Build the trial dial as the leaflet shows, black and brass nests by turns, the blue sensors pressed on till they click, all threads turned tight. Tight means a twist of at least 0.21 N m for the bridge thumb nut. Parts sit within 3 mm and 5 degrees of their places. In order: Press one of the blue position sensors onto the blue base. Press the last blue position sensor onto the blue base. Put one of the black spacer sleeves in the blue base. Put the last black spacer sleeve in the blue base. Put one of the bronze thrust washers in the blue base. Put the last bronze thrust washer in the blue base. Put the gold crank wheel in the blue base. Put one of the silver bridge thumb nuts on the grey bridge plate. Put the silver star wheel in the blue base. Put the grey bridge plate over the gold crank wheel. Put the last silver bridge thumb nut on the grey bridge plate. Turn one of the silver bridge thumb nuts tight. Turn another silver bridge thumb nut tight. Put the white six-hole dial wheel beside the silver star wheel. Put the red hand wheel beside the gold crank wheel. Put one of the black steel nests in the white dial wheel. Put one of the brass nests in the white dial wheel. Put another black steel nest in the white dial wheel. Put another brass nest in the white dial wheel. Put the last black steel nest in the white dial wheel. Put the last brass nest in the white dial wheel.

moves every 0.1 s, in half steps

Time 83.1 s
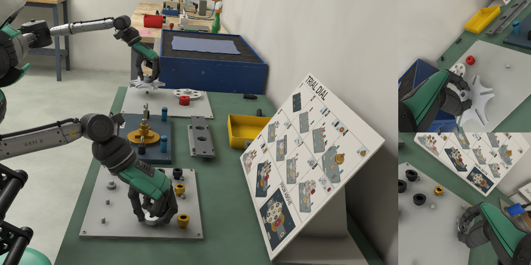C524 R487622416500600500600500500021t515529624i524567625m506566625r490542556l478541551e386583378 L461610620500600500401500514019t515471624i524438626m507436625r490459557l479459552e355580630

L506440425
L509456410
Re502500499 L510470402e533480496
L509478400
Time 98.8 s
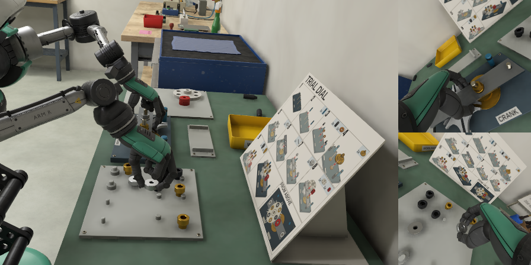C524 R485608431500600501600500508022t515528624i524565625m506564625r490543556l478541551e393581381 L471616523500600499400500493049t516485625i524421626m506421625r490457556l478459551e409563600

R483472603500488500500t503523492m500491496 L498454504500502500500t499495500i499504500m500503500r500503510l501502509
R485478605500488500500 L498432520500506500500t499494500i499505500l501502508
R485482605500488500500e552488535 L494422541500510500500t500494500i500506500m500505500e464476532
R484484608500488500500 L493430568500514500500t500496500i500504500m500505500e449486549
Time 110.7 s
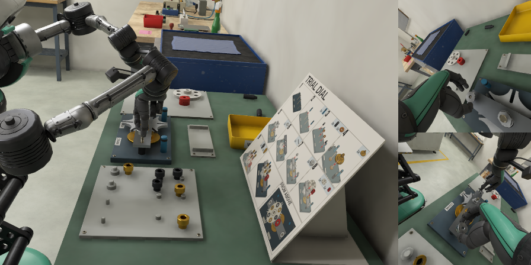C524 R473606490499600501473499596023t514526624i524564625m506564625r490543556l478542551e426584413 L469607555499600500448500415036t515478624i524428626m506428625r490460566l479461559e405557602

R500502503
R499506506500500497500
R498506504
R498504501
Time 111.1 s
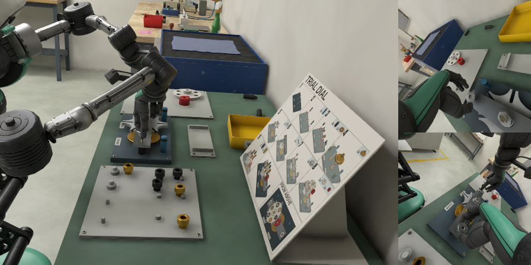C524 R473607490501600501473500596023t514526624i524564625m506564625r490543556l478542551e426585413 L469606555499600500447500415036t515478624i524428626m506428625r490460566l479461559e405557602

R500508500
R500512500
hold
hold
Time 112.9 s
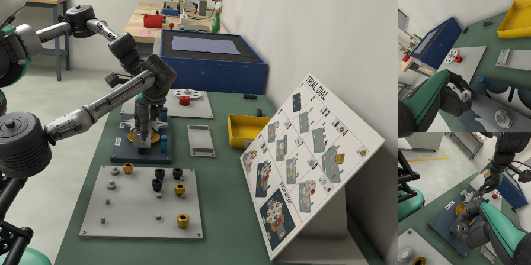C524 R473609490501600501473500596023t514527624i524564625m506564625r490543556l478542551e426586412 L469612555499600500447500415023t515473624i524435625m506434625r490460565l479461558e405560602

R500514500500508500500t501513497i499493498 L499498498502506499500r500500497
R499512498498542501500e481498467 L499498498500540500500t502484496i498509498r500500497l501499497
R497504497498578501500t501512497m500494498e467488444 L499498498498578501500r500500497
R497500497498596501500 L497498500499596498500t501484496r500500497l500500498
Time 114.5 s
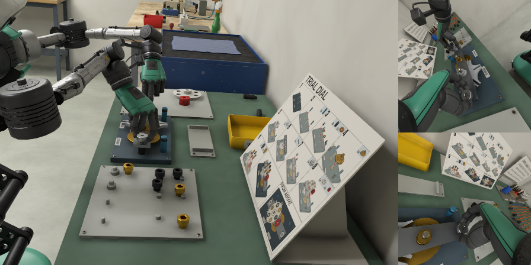C524 R473611490500600502579501439022t514527624i524564625m506565625r490543556l478542551e429568423 L468612555500600501491499600022t516471624i524435626m506434625r490458556l478458551e396574616

R497502503497598503500t503511497i499493498m500494497e502420591 L500498503500600500500t499488497i499507498m500506498r500499500
R497502500498598501500t501504499i500498499m500498499e492426592 L500498503501600502500t500496499i500503499m500502499
R497502500498592501500t500499500i500501500m500501500e488442584 L500498503501594502500t500501500i500499500m500500499r500501500
R498500501498560501500t500499500e488464556 L501498502501560502500t501502500m500499500r500501500
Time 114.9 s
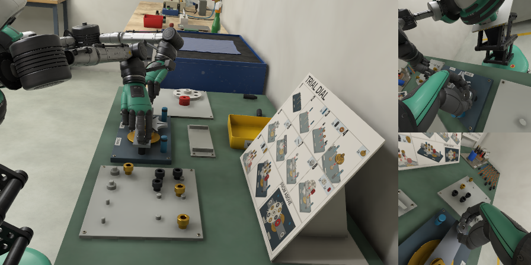C524 R473611490500600500520500402024t514526624i525565625m506565625r490543556l478542551e428553442 L469612556499600500559500581024t515472624i524434626m506433625r490458556l478458551e410574602

R498498501500522500500t500498500i499502500m500502500 Lt501502500i499499500m500499500
Rt500498500i500502500m500502500 L497498503t500503500i499499500m500499500
R498498501t500497500i500503500m500503500 L497498503502500499500t500504500i500497500m500497500
R501498502500500500500t500498500 Lm500497499
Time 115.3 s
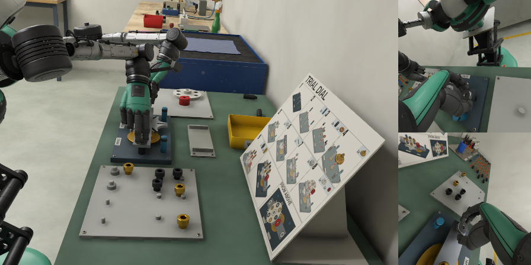C524 R473611490501600500510500401028t514524624i524568625m506568625r490543556l478542551e428551444 L468612556499600501566500575029t516475624i523432626m506430626r490458556l478458551e412574599

hold
R500500500500492500500t501500500m500502500r500498504l500500503e496492498 L500500500500492500500i500499500m500500499r500500501l500500501
R499498498502454499500i499501500r500499504l500499503e481464480 L499500496498454501500m500501500r500500503l500500503
R500496497502414499500r500498507l501498506e471454449 L498502494497414500500t499500500i500500499r500501503l500501503
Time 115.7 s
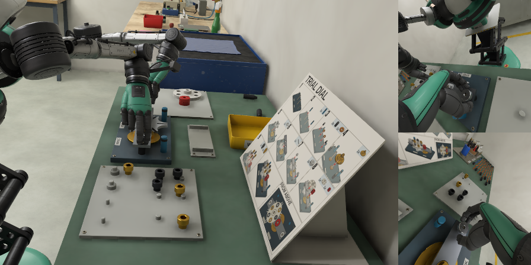C524 R473611491500600500516500401032t514523624i524570625m506570625r490542558l478541553e426548443 L469612556500600501562500578034t516477624i524429626m506428625r490458557l478459552e410574602

R496496498502394499500l500499503 L495500497499392498500m500501501r500501506l501502505
R497498500500390500500r500500503l500500503 L496498498500388500500r500501505
R499498498500390500500r500500502l500500502 L497498497497388500500r500500504l500500503e420494563
R500500497502390499500r500500502 L500500497499388498500r500500502l500500502
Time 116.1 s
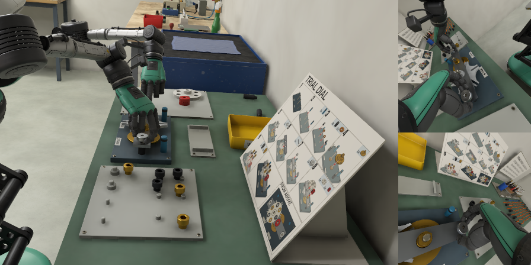C524 R473611490500600500581500441032t515523624i523570625m506571625r490541564l478540557e421545425 L468612555499600501490499600033t515477624i524429625m506429625r490460563l478461557e394574617

R499500498502394499500 L499498498499390498500r500500502
R499498498502398499500r500500501l501500501e469536411 L499496498499396498500r500500502e454480522
R500498500501398502500r500500501 L499498498499398498500l501500501
R500500500501398502500 L500498497500398500500
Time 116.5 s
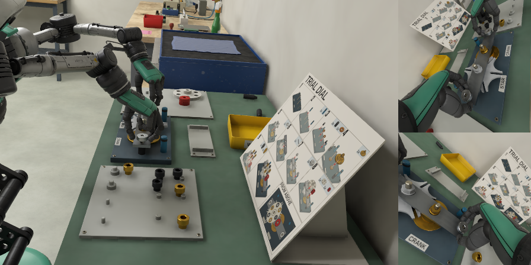C524 R473611490500600500599500515032t515523624i523570625m506571625r490540566l479540559e415553406 L468612555499600500422499563033t515477624i524429625m506429626r490460566l478461559e384570622

R502500499503402500500l500499501e484546451 L500500497500400500500
R503500497503406500500 L502500499502404499500
R503498497501408502500e513558487 L500500500502406499500
R502500499501404502500e528578503 L500500500501402502500e557464453
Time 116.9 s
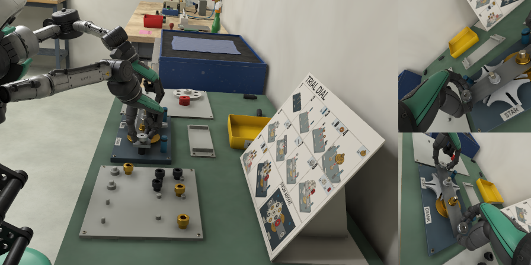C524 R473611490500600499558500581032t515523624i523570625m506571625r490540566l479539560e414563399 L468612555500600500401500488033t515477624i524429625m506429626r490460566l479460559e389566619

R502502499501400502500 L503502500501398502500
R503498497503394500500 L504494499503394500500
R500502500501390502500 L498502501503390503500e574474420
R501500502500388500500 L499502498503388503500e562458411
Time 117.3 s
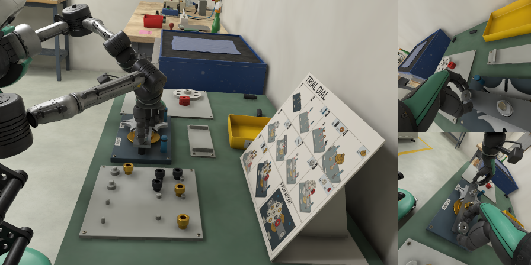C524 R473611490500600500485500599032t515523624i523570625m506571625r490540566l479539560e423574408 L469612555500600499437500422033t515477624i524429625m506429625r490460566l479460559e403559605

R501500502500388500500t500502500i500498500m500497500 L499502498503388503500t500497500i500502500m500503500e546440404
R498498501500388500500t500504500i500496500m500495500 L497500500503388503500t500495500i500504500m500505500e533436398
R498498501500396500500i500496500m500495500 L498496501503396500500m500505500e527454409
R498498501499434498500t500503500i500496500m500495500 L500496500502434499500t500496500i500504500m500506500
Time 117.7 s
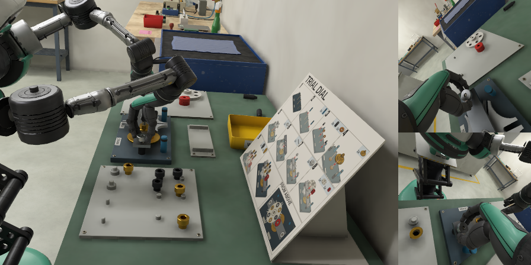C524 R473611490500600501419500558026t515526624i523567625m506567626r490540566l479539560e432575428 L469612555499600501512501401026t515474624i524432625m506433626r490460566l479460559e411548585

R498500501497476500500t500498500i500496500m500500499 L500498500500476500500t500501500i500504500m500501499e505494481
R500498500497496500500t500499500i500501500m500499500 Li500504500
Rt500507499i500499500m500497499r500500499l500500499 Lt500497499i500499500m500503499
Rt501514497i499495498m500493498r500500497l501500497 Lt501490498i499502499m500506498r500500499l500500499
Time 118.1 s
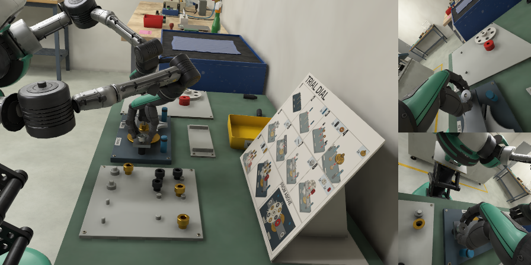C524 R473611490500600500413500549026t515525624i524566625m506566625r490540566l478539560e433575432 L469612555499600501523501403026t515474624i524434625m506433625r490460566l479460559e411547582

Rt501515496i499493498m500492497 Lt501485496i499506498m500509497r500500497l500500497
Ri499493498m500492497r500500497l501501497 Lt501482495i499509497m500511496
R500500500499524498500t501514496m500491497r500500497l501501497 L497498500500524500500i499508498r500500497l501500497
R500500500499568498500i499493498r500500497 L497498500499566498500r500500497
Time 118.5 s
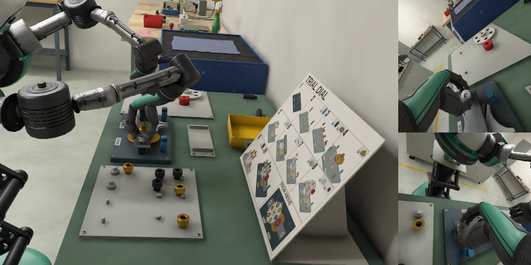C524 R473611490500600499416501554023t515527624i524565625m506565625r490540562l479540556e432575430 L469612555499600500516501401023t515472624i524435625m507434625r490460563l479460556e411547583

R499500498500600500500t501514496r500500497l500500498 L497498500499598498500l501499498e455482559
R499500498500612500500t501516496i499492498r500500497l500500498 L499498498500610500500r500500497l500500498
R499502498500612500500l500500498e449490399 L499498498500612500500e442500578
R499502498502612499500t502516496r500501498l500501498 L497498500500612500500r500499497l500500498
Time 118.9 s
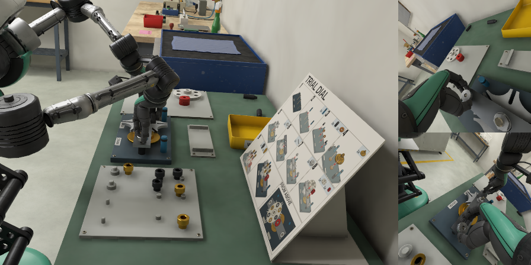C524 R473611490500600499477501597023t515527624i524565625m506565625r490540559l479540553e424575410 L469612555499600500444500417023t516472624i524435625m507434625r490460560l479460554e400545598

R499502498502610499500 L496498498500610500500
R499502498502606499500e457468450 L499498498500606500500e441558586
R499502498500604500500m499490496r499501499l500501499 L499498498497602500500m499511496r500499498l500499499
R499502498500600500500 L497498500497598500500
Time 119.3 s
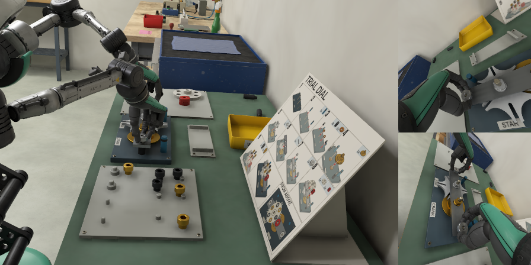C524 R473611490500600500552501585022t515527624i524565625m506565625r490541557l478541551e415569399 L468612555499600501402499481023t516472624i524435625m507434626r490459557l479460552e388555615

R499502498500598500500e494462505 L499498498497596500500e457540540
R499502498500596500500r500501499 L499498498498596501500t500484496r499499499l500499499
R499502498499594498500 L497498500497594500500
R499500498499594498500e526462554 L499498498497592500500
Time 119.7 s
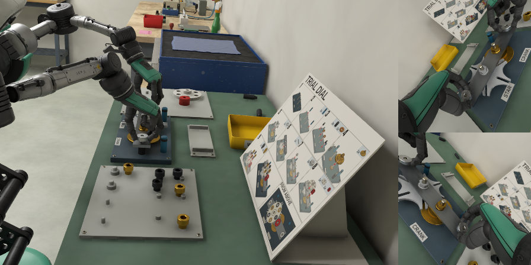C524 R473611490500600501595500531022t515527624i524565625m506565625r490542556l478542551e416561403 L468612555499600500413499549022t515472624i524435625m506434626r490458556l478458551e382563621

R499500498499594498500 L500498500499592498500
R499502498498596501500 L500498500500596500500
R499500498498602501500e535472590 L498498501500604500500e555540476
R499500498498608501500 L498498501498610501500
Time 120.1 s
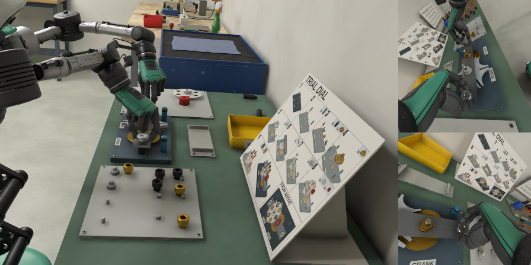C524 R473611490500600502592500461022t516527624i524565625m506565625r490542556l478542551e423555418 L468613555499600501466499594023t515472625i524436625m506435626r490457556l478458551e390569618

R497502500497610500500e526478602 L498498501497612500500
R497502500498610501500t500511498i499495499m500495499e510462608 L500498500499612498500t501489497i499504499m500507498
R497502500498612501500t500503500i500499500m500499500e495452612 L500498500500612497500t500497500i500501500m500502500
R498500501498598501500t500499500i500501500m500501500e495474589 L500498500502598499500t500501500i500499500m500499500
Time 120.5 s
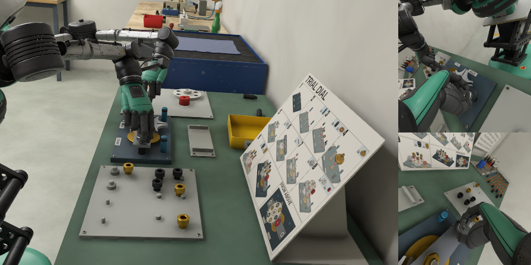C524 R473611490501600501534500406024t515526624i524565625m506565625r490542556l478542551e426548440 L468613555500600499546501589024t515473625i524435625m506434626r490457556l478458551e407572605

R498498501500556500500t500499500i500501500m500501500 L500498500501558502500t499501500i500499500m500499500
R500500500500506500500t501498500i500502500m500502500 L499500498503506500500t499501499i500498499m500498499
R499500498500448500500t500497500i500502500m500502500 L497500500503448500500t499502500i500498500m500497500e466496541
R497498500500406500500i500503500m500502500 L498498501502406499500t500503500i500496500m500496500
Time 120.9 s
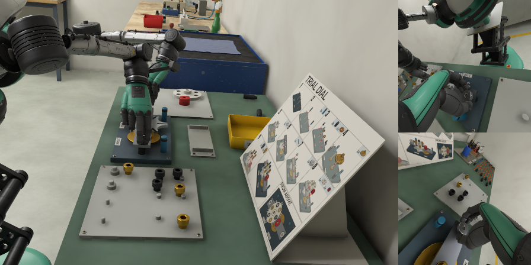C524 R473611490501600500518500402027t516525624i524567625m506567625r490542556l478542551e425546443 L468613555499600499560501580028t515476625i524433625m506432626r490457556l478458551e409572603

R497496500502390499500m500503500r500499501l500499501 L497498503500390500500t500503500i500498500r500500501l500500501
R497498500502388499500r500500503l500499504 L497498500500388500500t500501500i500498500r500500503l500502504e416490571
R500500500500390500500i500501500r500499504l500499503 L499498498500386500500r500501504l500501503
R500500500500392500500r500499507l501499505 L500498497500388500500r500502506l501502505
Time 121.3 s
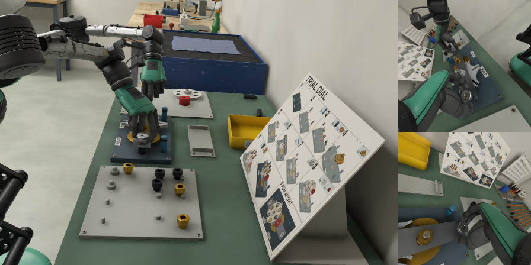C524 R473611490501600500583500444032t515523624i524570625m506570625r490542558l478540553e420545424 L468613555499600500486499599034t515478625i524430625m506429626r490458558l478459553e392570617

R499498498503396500500l501499504e469528404 L499500498499394498500r500500504l500500503
R499498498503400500500r500499505l501499504 L499500498500400497500r500499503l500500502
R499498498503404500500m501501500r500500502l500500502 L499498498500404497500r500500502l501500502
R502500499503404500500r500500501l500500502e478544441 L500498497500404500500r500500502l501500502e493470498
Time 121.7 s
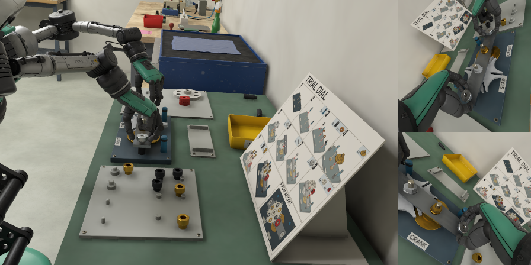C524 R473611490500600500599500517032t515523624i524570625m506570625r490540565l479539558e414553406 L468612555499600500421499562034t515478625i524430625m506429626r490458563l478460557e383568622

R503500497503406500500 L500500497500404500500
R503500497503408500500 L500500500502404499500r500501501l500501501
R503498500503406500500e514560486 L500500500502404499500r500501501
R503498500500404500500e528578503 L502498499502402499500e553456452
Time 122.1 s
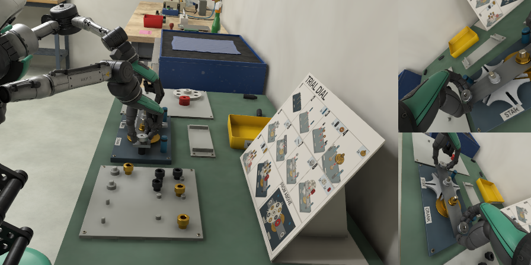C524 R473611490500600500558500582033t515523624i524570625m507571625r490540566l478539560e414563400 L468612555500600500401500488034t515478625i524430625m506429626r490459565l478461559e388561618

R502500499500400500500 L502500499501400502500
R500502497501394502500 L501498502501394502500r500500501
R500502500501390502500 L498502501501390502500e569472421
R501500502501388502500 L500502500501388502500e564474414
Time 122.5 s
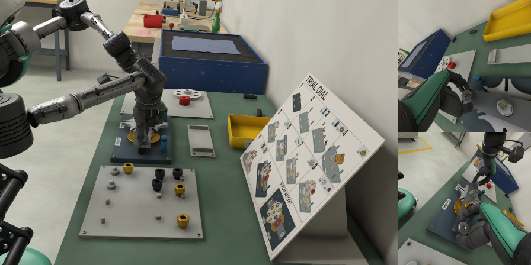C524 R473611490500600499485501599033t515523624i524570625m507571625r490540566l478539560e423574408 L469612555500600499437500422034t515478625i524430625m506429626r490459566l478461559e401554604

R501498502500388500500t500503500i500497500m500497500 L500500500501388502500t500495499i500502500m500504499e553470410
R501498502500388500500t500505500i500495500m500495500 L497502500501388502500t500493499i500504500m500506499e542466406
R500498500500396500500t500505500i500495500m500495500 L497498500501396502500t500494500e530470416
R498498501500434500500t500505500i500495500m500494500 L499496498501434502500t500501500i500504500m500505500
